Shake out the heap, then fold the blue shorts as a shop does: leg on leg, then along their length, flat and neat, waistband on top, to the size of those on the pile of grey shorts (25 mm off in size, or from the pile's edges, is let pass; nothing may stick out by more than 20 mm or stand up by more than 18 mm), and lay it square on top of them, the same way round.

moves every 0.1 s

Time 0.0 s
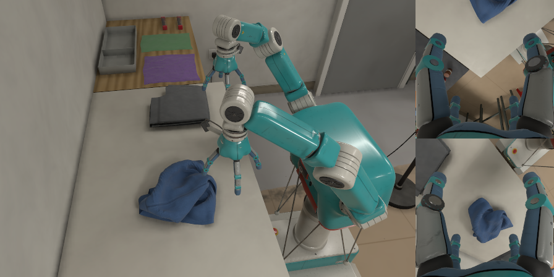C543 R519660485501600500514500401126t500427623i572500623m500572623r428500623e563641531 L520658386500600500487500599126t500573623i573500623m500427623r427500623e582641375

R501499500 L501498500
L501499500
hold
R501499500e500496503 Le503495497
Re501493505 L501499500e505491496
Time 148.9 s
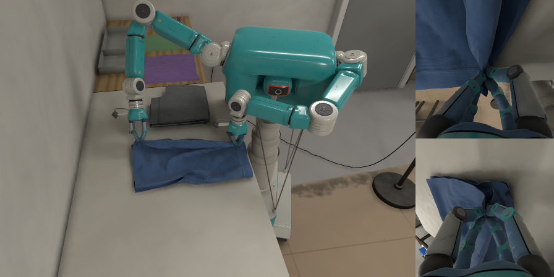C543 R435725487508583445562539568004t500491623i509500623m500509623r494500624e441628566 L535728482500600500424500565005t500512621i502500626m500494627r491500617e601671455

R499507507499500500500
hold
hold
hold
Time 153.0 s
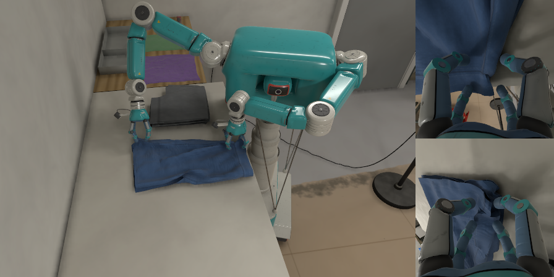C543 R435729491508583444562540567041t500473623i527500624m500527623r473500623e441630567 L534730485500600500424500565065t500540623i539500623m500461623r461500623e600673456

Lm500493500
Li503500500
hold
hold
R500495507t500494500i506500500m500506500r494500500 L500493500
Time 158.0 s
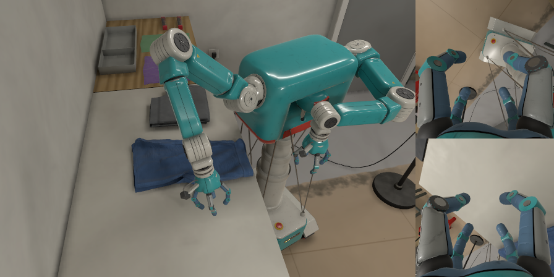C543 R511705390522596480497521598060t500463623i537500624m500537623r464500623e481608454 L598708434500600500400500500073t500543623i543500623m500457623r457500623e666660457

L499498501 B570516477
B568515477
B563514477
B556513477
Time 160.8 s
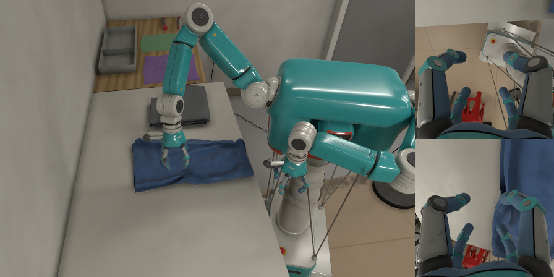C543 R476705439503595470563521575060t500463623i537500624m500537623r464500623e496608507 L570708415500600500425500566073t500543623i543500623m500457623r457500623e636660386

B501485419
B501483417
B502480416
B503478413
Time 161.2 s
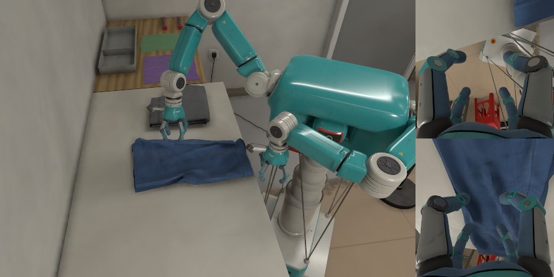C543 R473705475496595471579521557060t500463623i537500624m500537623r464500623e510608535 L559708427500600500444500583073t500543623i543500623m500457623r457500623e615660383

R500499501 B504476417
B504474427
B504472428
B504471427
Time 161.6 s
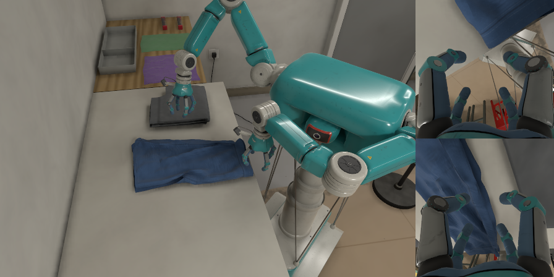C543 R479705511488595473592521534060t500463623i537500624m500537623r464500623e531608560 L549708442500600500468500595073t500543623i543500623m500457623r457500623e591660385

B503468433
R499499499 L499499500 B502466438
B502464438
B502462440
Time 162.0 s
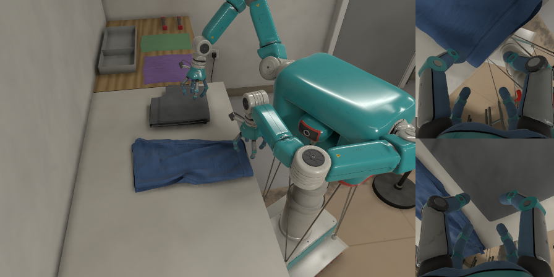C543 R492705541482595477597521511060t500463623i537500624m500537623r464500623e553608576 L543708457500600500492500600073t500543623i543500623m500457623r457500623e570660391

B501460446
B500459451
B500457454
B500455457
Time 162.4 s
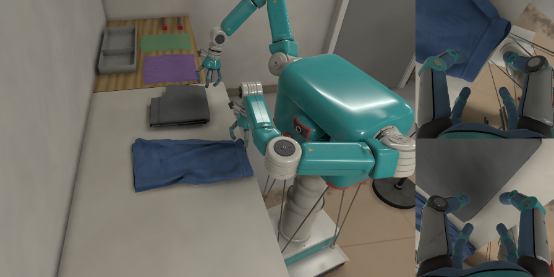C543 R507705563477595481597521491060t500463623i537500624m500537623r464500623e574608584 L540708471500600500512500599073t500543623i543500623m500457623r457500623e554660400

B499454462
B499452468
B498450470
B498449474
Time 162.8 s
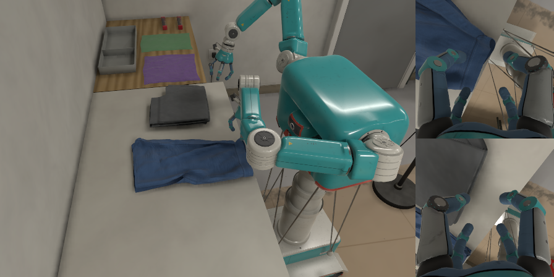C543 R521705576475595484595521476060t500463623i537500624m500537623r464500623e591608588 L540708481500600500527500596073t500543623i543500623m500457623r457500623e543660409

R499499500 B497448480
B497447485
R499499499 B496446487
B496445485
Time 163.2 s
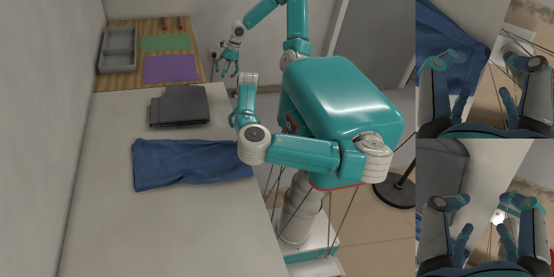C543 R527705581474596486593521470060t500463623i537500624m500537623r464500623e598608588 L540708484500600500533500594073t500543623i543500623m500457623r457500623e539660413

B496445484
B497445485
hold
hold
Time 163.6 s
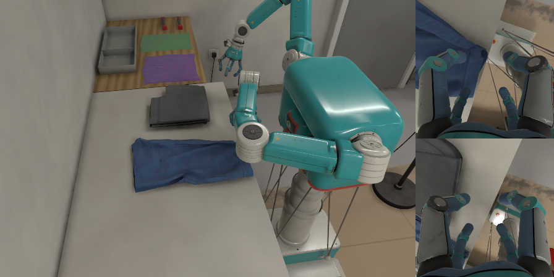C543 R531705584473596487592521467060t500463623i537500624m500537623r464500623e602608588 L541708487500600500536500593073t500543623i543500623m500457623r457500623e537660415

hold
hold
hold
hold
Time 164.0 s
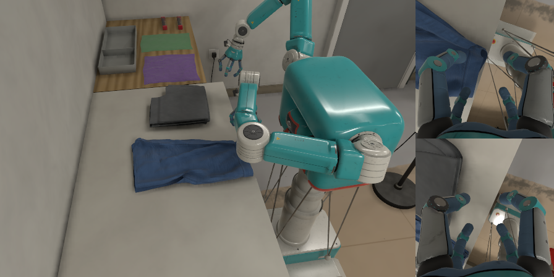C543 R531705584473596487592521468060t500463623i537500624m500537623r464500623e602608588 L541708486500600500536500593073t500543623i543500623m500457623r457500623e538660415

hold
hold
B500500500
Re502503503
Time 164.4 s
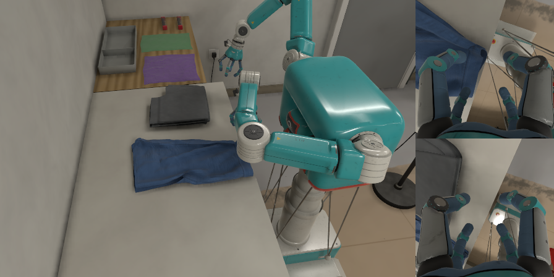C543 R531705584474596487592521468060t500463623i537500624m500537623r464500623e602608588 L541708486500600500536500593073t500543623i543500623m500457623r457500623e538660415

Re505507506
Rr499500500e506508506
R498499493499501499500t500494500i506500500m500506500r493500500 L500499496501497500500
R493499484498502497500 L499499490502493499500
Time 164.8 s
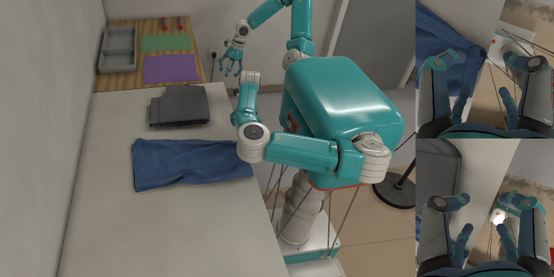C543 R531705583474596486592521467062t500462623i537500624m500537623r463500624e603611590 L541708486500600501535500594073t500543623i543500623m500457623r457500623e538660414

R490499477498502496500m500506500 L497499485502491498500
R489499474498503496500 L497499484502490498500
R488499474498503496500t500499500e483509508 L497499484503489499500
R489500473497503496500 L497500484503488499500
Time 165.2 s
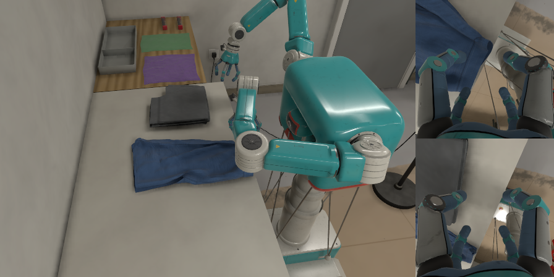C543 R526706572479597484592514463072t500458623i542500624m500543623r457500623e596613593 L540708480502600505520495598073t500543623i543500623m500457623r457500623e536662406

R488500472497503496500 L496500484503488498500
R488500471497503495500 L495499484503488498500
R488500470497503495500 L494499484503487498500
R488500469497504495500 L494500484503487498500
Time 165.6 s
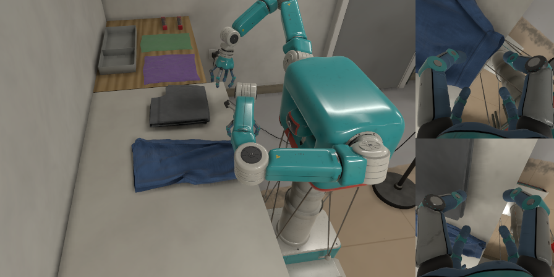C543 R521706560485597481591505458072t500457623i542500624m500543623r457500623e587621598 L538708473503599510502490599073t500543623i543500623m500457623r457500623e535665396

R487500468496504495500 L494500484503487498500
R487500468496504495500 L493499484503487498500
R487500468497504495500 L492499484503486498500
R487500467497504495500 L491500484504486498500
